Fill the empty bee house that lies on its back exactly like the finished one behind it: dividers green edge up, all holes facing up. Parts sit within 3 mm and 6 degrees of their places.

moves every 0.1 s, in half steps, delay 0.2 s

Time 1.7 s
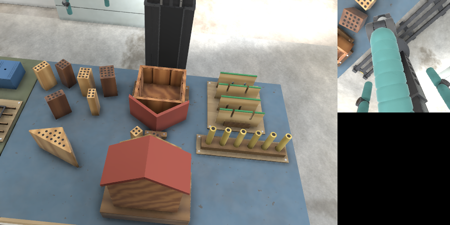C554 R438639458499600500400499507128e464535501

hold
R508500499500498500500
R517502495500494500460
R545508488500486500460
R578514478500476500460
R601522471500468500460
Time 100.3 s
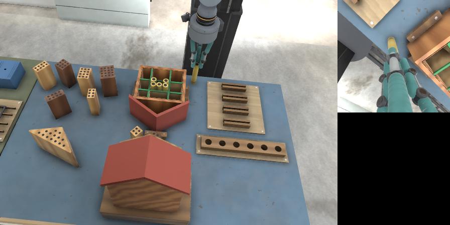C554 R539688442500600500493500400020e538556451

hold
R497500499
hold
hold
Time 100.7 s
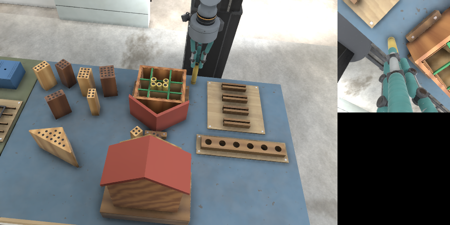C554 R538688442500600499493499400020e539556452

R500500500
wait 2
Re498504516
Re497504529
R500490500e501490502
R500474500e502474499
R500446500e508446499
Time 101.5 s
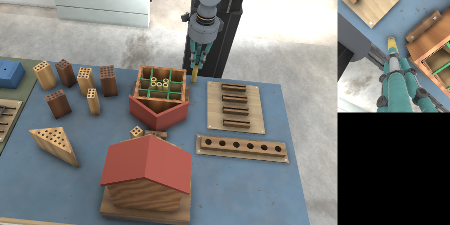C554 R538688442499600499493499400020e538556452

R499418498
R493404494e484456643
R478398488e472472644
R445388467e449484636
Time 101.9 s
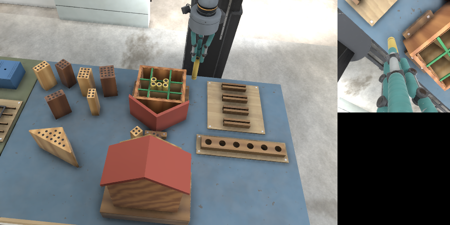C554 R538677441499600496493496400020e539545456

R451372462
R458382446
R449420430508494468500
R452466442
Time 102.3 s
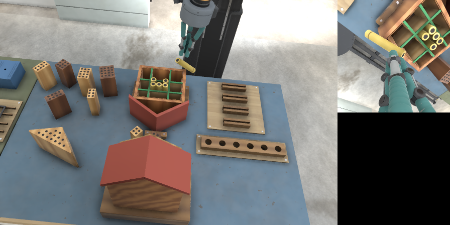C554 R522666435487599496490495401009e534543470

R475502476
hold
hold
hold
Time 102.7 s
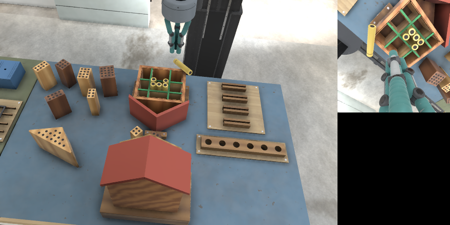C554 R514656426501600501492501400010e525545470

hold
hold
hold
hold
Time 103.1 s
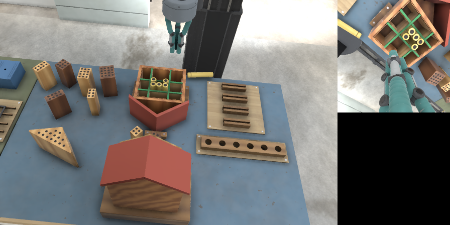C554 R515656426500600500492500400010e525545470

hold
hold
hold
hold
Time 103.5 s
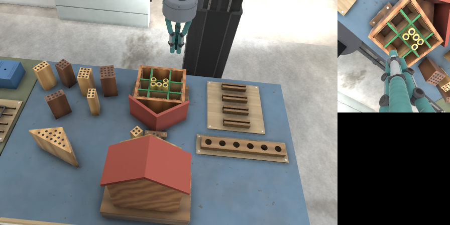C554 R515656426500600500492500400010e525545470

hold
hold
hold
hold
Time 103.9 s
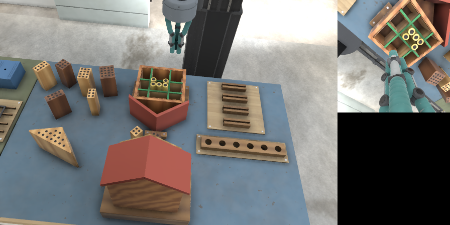C554 R515656426500600500492500400010e525545470

hold
hold
hold
hold
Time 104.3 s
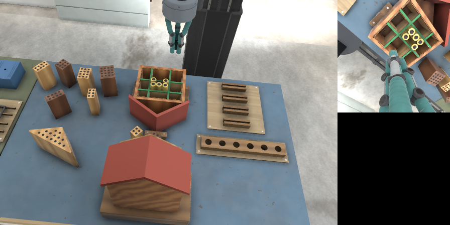C554 R515656426500600500492500400010e525545470

hold
hold
R494500511501500502500
R486500528503500503500
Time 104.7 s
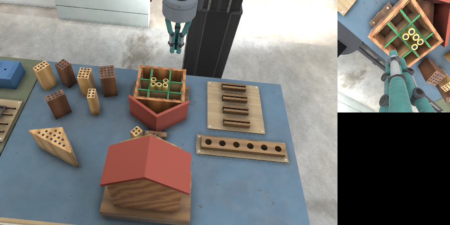C554 R515656426500600500492500400010e525545470

R470500558507500506500
R454500587511500511500
R446500603512500514500
R443500606514500514500
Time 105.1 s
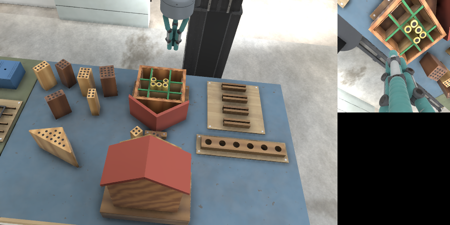C554 R511656433498600503492502400010e524543473

R444500604514500514500
R449500595514500514500
R466500569510500509500
R481500538507500506500
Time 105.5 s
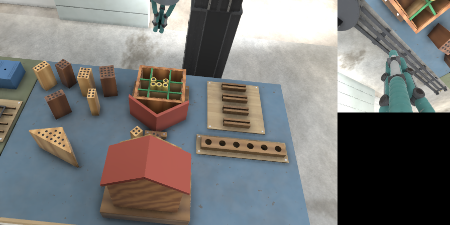C554 R498656455487599511492510401010e521540484

R492500516
hold
hold
R494508492500504500500
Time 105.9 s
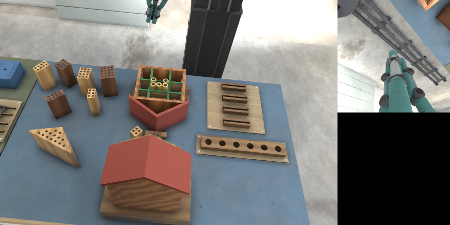C554 R493656466483597516491515401010e520539488

R487518479496510500540
R470536454490522496540
R454554431484534494540
R443570416482540493540
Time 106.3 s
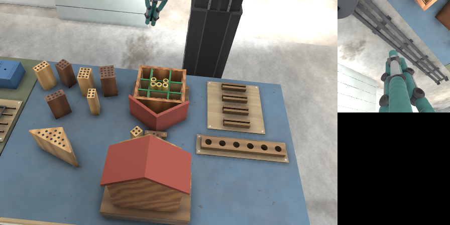C554 R492658464483597516487514402011e519540485

R441574410482542493540
R444570413481542491532
R450562421484538492500
R464542446487526495500
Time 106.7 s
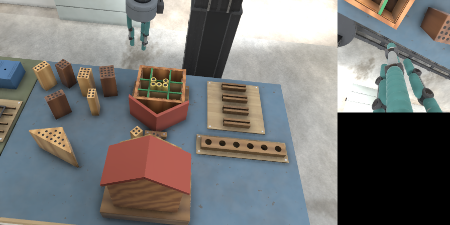C554 R481672446493599508460505408041e505553471

R481522469492514497500
R491506489
R498500496
hold
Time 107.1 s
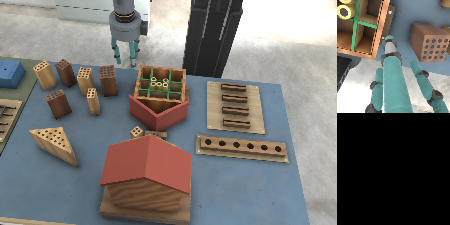C554 R473682434500600501442501418064e497565464

hold
B500499500
B500493500
B500482500
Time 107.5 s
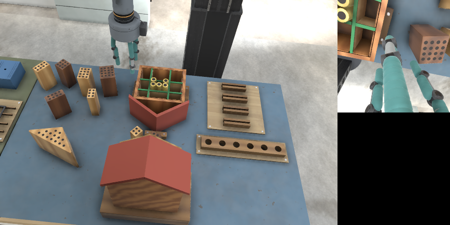C554 R473682433500600500442500419064e496565465

B500468500
B500457500
B500448500
R498502501 B500442500
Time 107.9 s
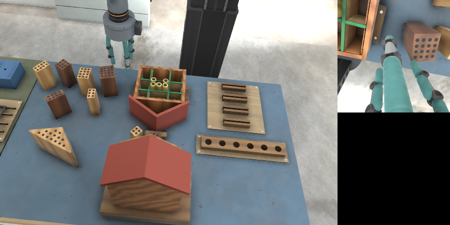C554 R466682434499600500442500418064e489565465

B500440500
B500439500
B500443501
B500449501
